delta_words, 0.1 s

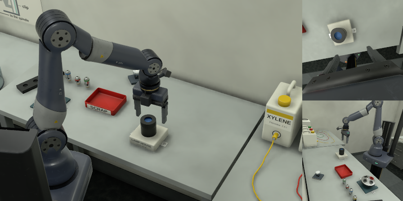R -37 1128 1334, 0 100 0, 90 0 -43, 88. Base. Camera 2150, -2 62 78, 100 3 0

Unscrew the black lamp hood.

R left 2 away 11 cw 26 close 8 B500500500
